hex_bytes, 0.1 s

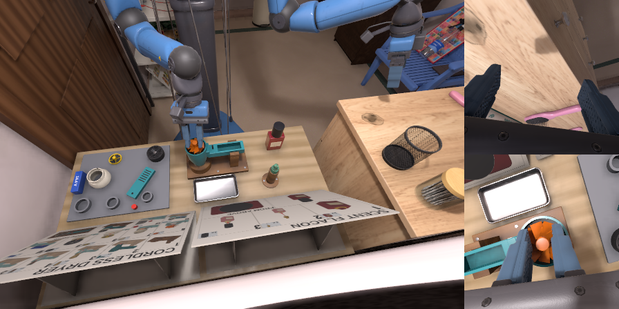R -110 518 350, 0 91 -41, -100 0 -1, 26. L 512 416 542, 37 90 -20, 53 -3 85, 94. Base. Camera 1461, 1 86 51, 100 -1 0

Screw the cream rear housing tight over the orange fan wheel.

82780E7AB7FF80C80FB81800800800800800800000800800800
